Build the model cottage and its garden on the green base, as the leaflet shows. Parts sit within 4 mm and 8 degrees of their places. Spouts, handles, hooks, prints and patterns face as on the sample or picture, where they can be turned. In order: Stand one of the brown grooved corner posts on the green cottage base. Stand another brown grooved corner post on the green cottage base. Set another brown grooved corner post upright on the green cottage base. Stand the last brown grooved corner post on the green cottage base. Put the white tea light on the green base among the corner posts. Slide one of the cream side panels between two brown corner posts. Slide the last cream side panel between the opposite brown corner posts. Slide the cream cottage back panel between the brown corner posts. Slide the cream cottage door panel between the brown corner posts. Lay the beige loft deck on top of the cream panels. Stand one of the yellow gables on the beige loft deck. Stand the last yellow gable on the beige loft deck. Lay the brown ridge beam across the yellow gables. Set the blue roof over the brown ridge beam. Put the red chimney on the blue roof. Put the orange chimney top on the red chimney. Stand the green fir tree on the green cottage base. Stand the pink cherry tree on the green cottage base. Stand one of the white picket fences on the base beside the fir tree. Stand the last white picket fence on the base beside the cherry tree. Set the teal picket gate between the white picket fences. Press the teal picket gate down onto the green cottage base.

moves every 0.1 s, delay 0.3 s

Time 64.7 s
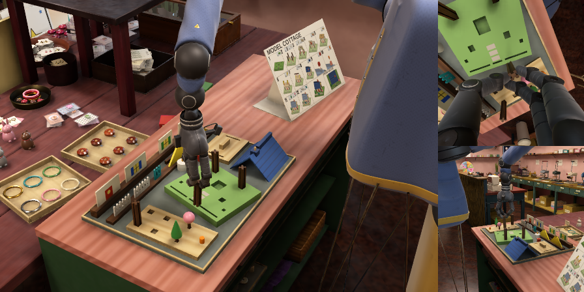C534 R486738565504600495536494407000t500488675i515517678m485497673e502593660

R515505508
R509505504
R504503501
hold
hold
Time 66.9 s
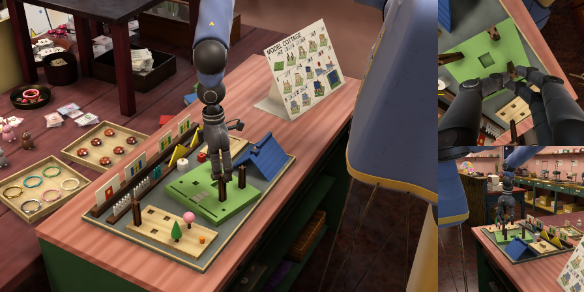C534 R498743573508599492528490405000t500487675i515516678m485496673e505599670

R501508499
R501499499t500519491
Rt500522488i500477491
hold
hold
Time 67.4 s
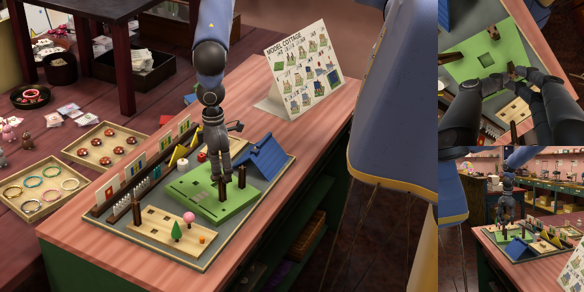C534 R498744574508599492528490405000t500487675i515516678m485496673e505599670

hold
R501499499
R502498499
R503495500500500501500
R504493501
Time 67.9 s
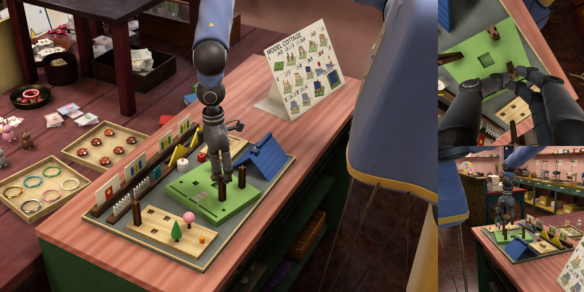C534 R498744573508599492528490405000t500488675i515517678m485496673e505599670

R504494502500501501500
R504496501
hold
Rt500521489i500475489
hold
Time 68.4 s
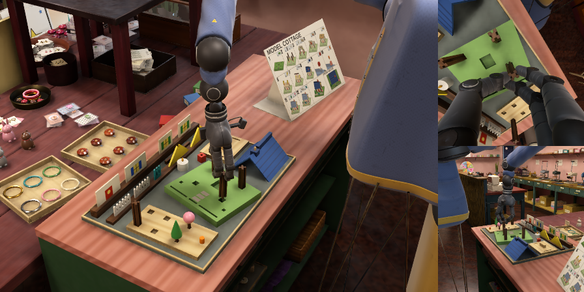C534 R500741575507599492528491404000t500488675i515517678m485496673e506598672

hold
R500500498499500500500
R499501497498500499500
R497502497498500498500
R496502497498500497500
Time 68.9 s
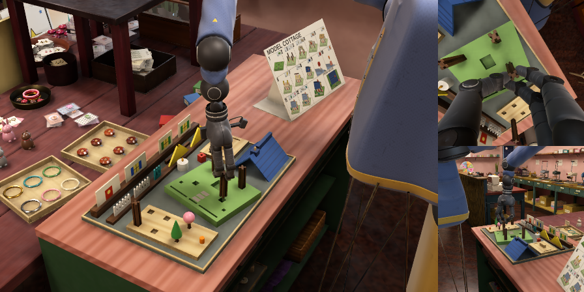C534 R499742574507599492528490404000t500488675i515517678m485496673e506598673

R497502497
R499503497
R501504498
R501505499
R501505499
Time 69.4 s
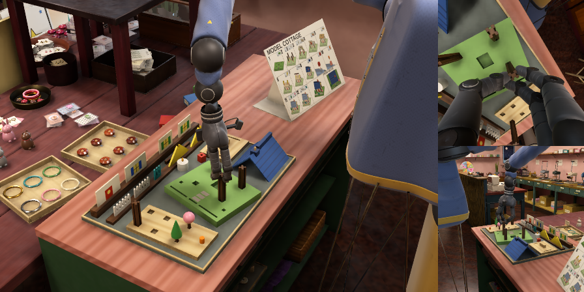C534 R498743573510599489527486405000t500488675i515517678m485496673e506601674

R501505499
R500505498500500500500
R500506498
R501506499t500520490i500474489e499504499
R501506499e499503499
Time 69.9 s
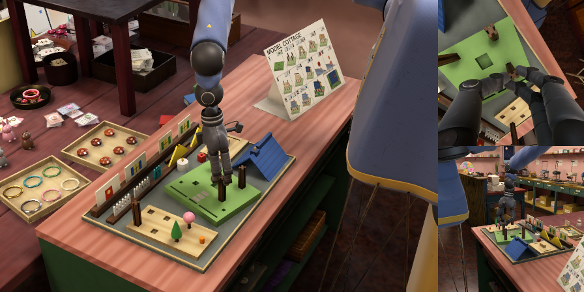C534 R498746573510599489527486405000t500488675i515517678m485496673e505603674

R501505499
hold
R501499499
hold
hold
hold
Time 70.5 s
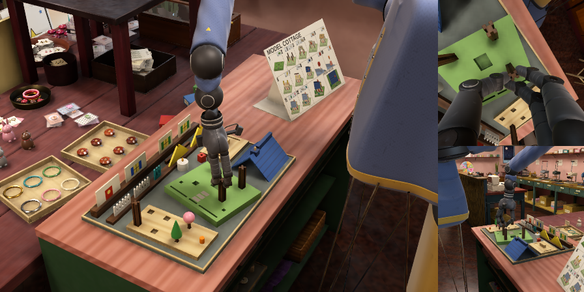C534 R498748573510599489527486405000t500488675i515517678m485496673e505604673

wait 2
R500499499t500510496i500486495m500497498
Rt500500499i500499500m500499500
R500498499t500499500i500501500m500501500
R501497499t500498500i500503500m500503500
R501491499t500497499i500503499m500505500
R499483498t500492500i500507499m500515502
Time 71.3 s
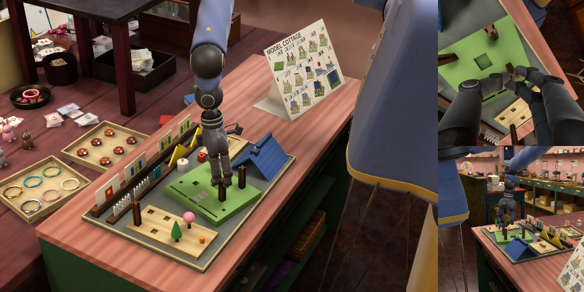C534 R498747573510599489527486405000t500486675i515518679m485497673e505603673

R493479495500499500500t500494501m500517504
R485480491501498500500t500495501i500503499m500518504
R473486486502497501500t500498501i500498500m500512503
R462492482502495502500t500498501m500508502e490492472
R456497479502494503500e488494466
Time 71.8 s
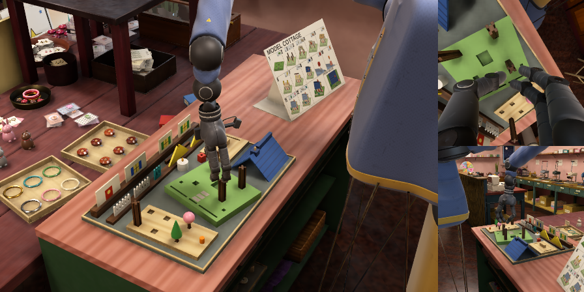C534 R495739572510599489529487405018t500479676i515525678m485514676e506598672

R454498478502493503500e487497462
R454499478503492503500e487498460
R453499478503492504500e488500460
R453499478502493505500e490501461
R454499479502493505500e491502461
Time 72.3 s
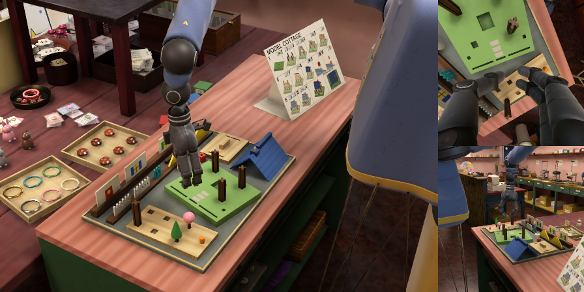C534 R471738561508600494540492409023t500477677i515522678m485521678e499594653

R458499480502494504500e492504464
R463499482501495503500e494504469
R471501486501496503500
R479503490
R487505493500499502500
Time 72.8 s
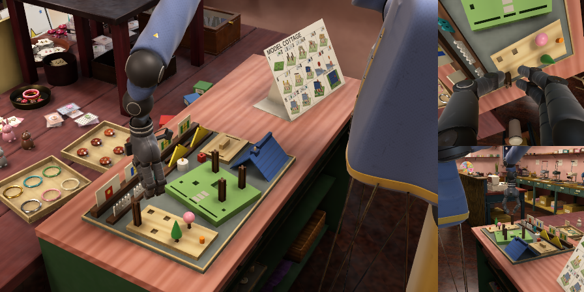C534 R446738550502600498552497414023t500477677i515522678m485521678e495595633

R493505496
hold
hold
hold
hold
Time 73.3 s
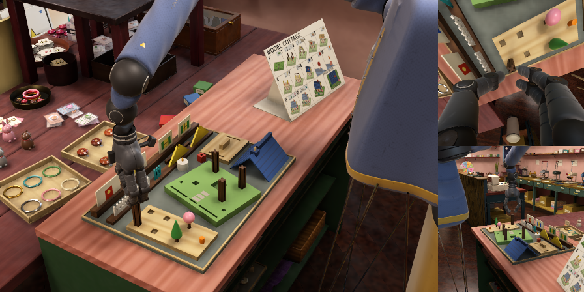C534 R439740547500600499554499416023t500477677i515522678m485521678e494598627

hold
R501500500
hold
R502499500
hold
hold
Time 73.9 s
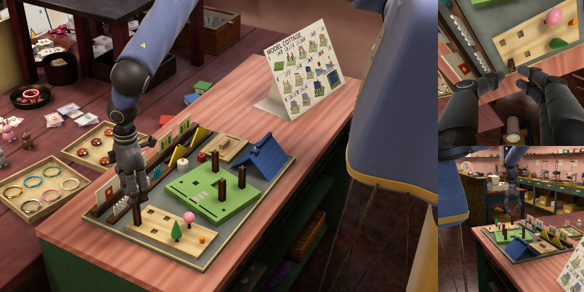C534 R439740547500600499554499416023t500477677i515522678m485521678e494598627

R501505499501500500500t500501500
R500511499t500504499i500497499m500498500
R500513499t500502500i500498500m500499500
R501512500501500500500t500504499i500496499m500497499e496519499
R501509500t500499500i500499500m500499500e497518503
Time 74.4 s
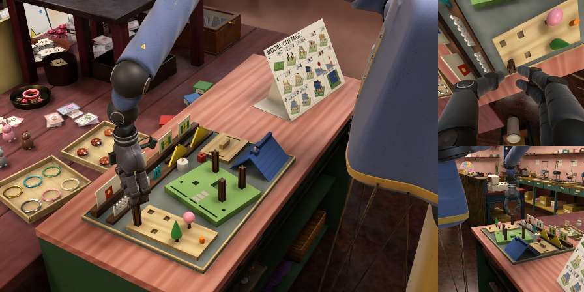C534 R439743548500600499554499416021t500478677i515522678m485521678e493599626

R501506500e498515505
Rm500501501e499510504
hold
R501499499
hold
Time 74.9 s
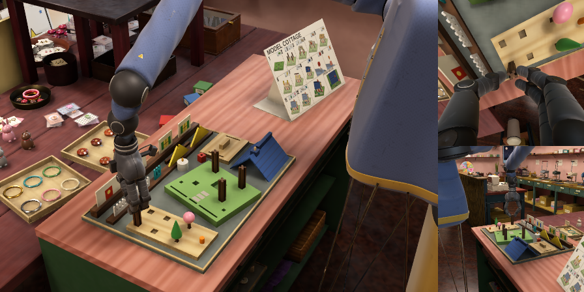C534 R439747548500600500554500416019t500478676i515520678m485520678e492606627

Rt500503501i500497501m500495500
Rt500504501i500496501m500494500
Rt500505500i500495500m500494500
Rt500506500i500494500m500494500
Rt500501500i500499500m500494500
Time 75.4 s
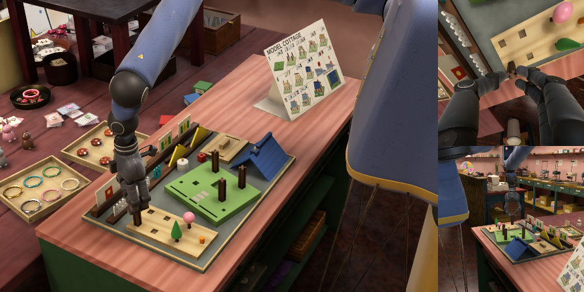C534 R439747548500600500554500416015t500480677i515518678m485517678e492606627

Rm500494499
Rt500503499i500497499m500499500
Rt500513495i500490496m500494497
Rt500522490i500482493m500487494
Rt500526487i500477490m500482491
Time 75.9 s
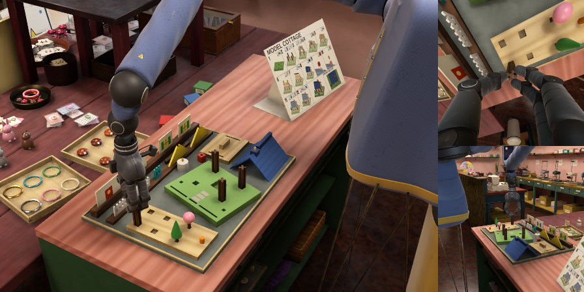C534 R439747548500600500554500416008t500482677i515516679m485510678e492606627

R501498500i500475489m500487493
R501492499i500474489m500492496
R502484500t500522489
R508479507500501500500
R515478516500502500500i500473488
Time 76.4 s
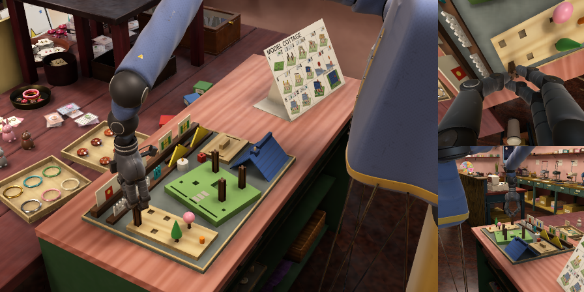C534 R439747548500600500554500416000t500488676i515517679m485497672e492606628

R525485527499503499500
R532493536499505498500e510493546
R537497542499507498500e512495549
R540498544499509498500e515498554
R541500544498509497500e518501556
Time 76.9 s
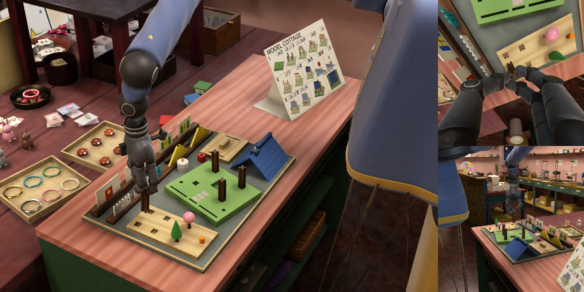C534 R449738559501600499549499413000t500489675i515518679m485498672e496599644

R540500543498508497500e520502554
R536499539499507497500e520501548
R532500534499506497500e519502541
R526502526500505498500t500520490i500472487
R519503520500503498500
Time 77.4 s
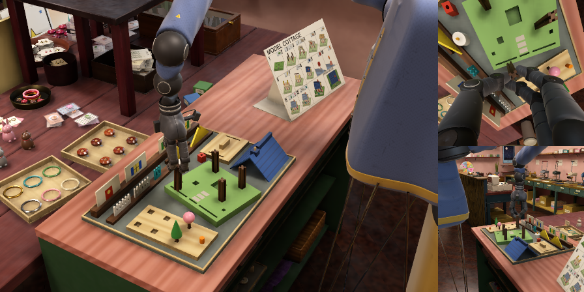C534 R470738583504600495535494406000t500489675i515518679m485498672e506597673

R512504512
R507505507500501499500
R504503502
hold
hold
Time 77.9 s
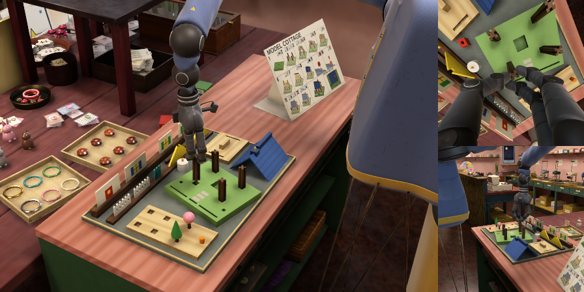C534 R479741594506600494530493405000t500489676i515518679m485498672e512599685

hold
hold
R500499498
R499499498
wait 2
Ri500471486
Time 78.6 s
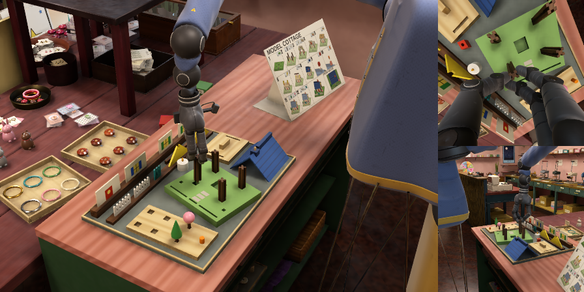C534 R479741594506600494529493405000t500489676i515518679m485498672e512600685

hold
R500499498
R498501498500501499500
R496502498499501498500
R496503499499501498500
R498503499
R500504499
R501504498
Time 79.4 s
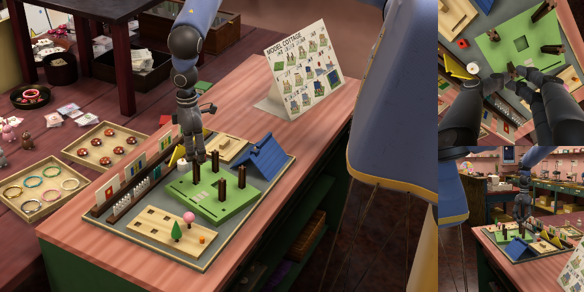C534 R478742593508599493528491404000t500488676i515517679m485498672e512601685

R501504498
R501505499
R501506499
R501506499t500519491i500471486e499503500
R501507499
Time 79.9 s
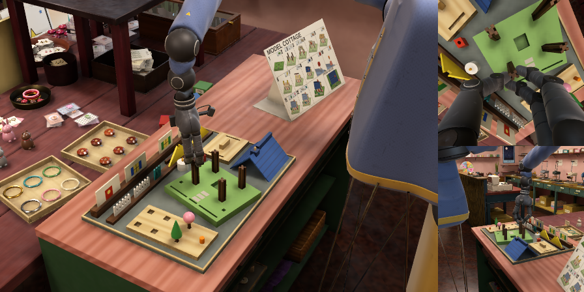C534 R477744593508599493528491404000t500488676i515517679m485498672e511603684

R501507499
R501507499
hold
hold
hold
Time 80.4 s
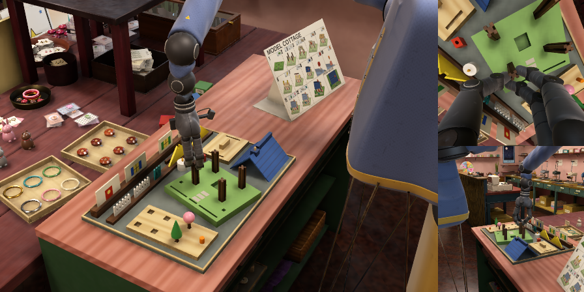C534 R477747593508599493528491404000t500488676i515517679m485498672e510604684

Rt500513494i500479491m500496498
R501501499t500504499i500493498m500499500
Rt500499500i500501500m500501500
R501499499t500498500i500502500m500503500
R501492499t500497500i500503500m500504500
R501483499t500496500i500503500m500507501
R500475501500501500500t500487500i500511498m500517503
R499473505500502500500t500483501i500514499m500525505e508482506
R495480517501508501500i500508499m500524504
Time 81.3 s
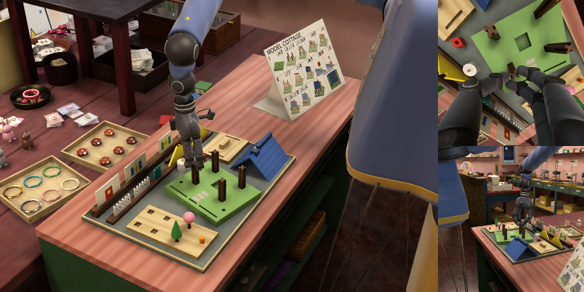C534 R477745594508599493528491404003t500485676i515521680m485500672e511602684

R490492528502515502500t500492500m500517503
R488508535503521503500
R487519536504524503500
R489524531505523502500m500502500
R491523525504519502500e501517506
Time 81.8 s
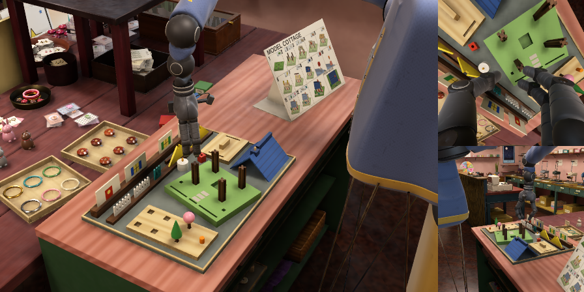C534 R474736603505600494512493401040t500468677i515532678m485529678e518598693

R494520517503513502500
R497517511503509502500
R499513505
R500509502
R501504500500500500500
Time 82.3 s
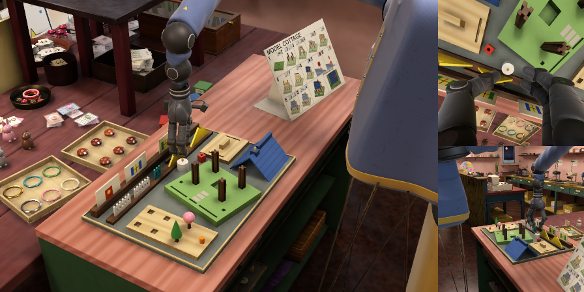C534 R468749618500600499477499403042t500467676i515532678m485531678e519607697

hold
hold
R500503498
R500509498t500504499i500496499m500497499
R500513499t500502500i500497500m500498500
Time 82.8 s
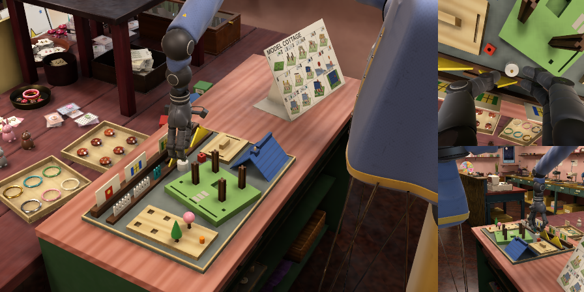C534 R468753619500600500475500403042t500467676i515532678m485531678e518609697

R501514499t500505499i500496499m500496499
R501512499t500499500i500501500m500501500e498509499
R501510499t500499501i500500501m500500501e498506498
R501506498i500501501m500501501
R501504498
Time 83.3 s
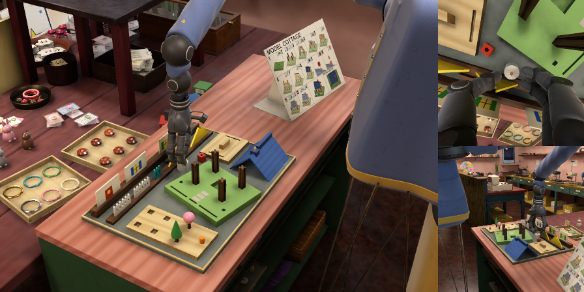C534 R468759619500600500475500403036t500471676i515529677m485529677e517614697

hold
hold
hold
Rt500506500i500494500m500495500
hold
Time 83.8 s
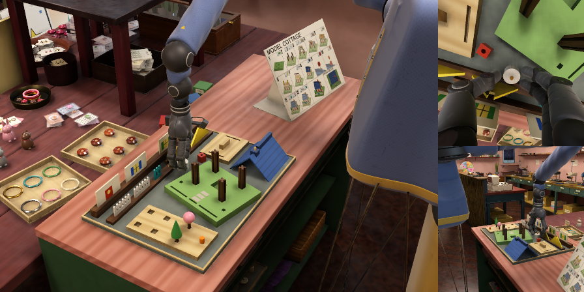C534 R468762619500600500475500403038t500469677i515530678m485530678e517615696

Rt500506500i500494500m500495500
Rt500506500i500494500m500495500
Rt500501500i500499500m500494500
Rt500507497i500494498m500495498
Rt500515494i500488496m500490496
Rt500518493i500486495m500488495
R500497499t500514495i500489496m500490497
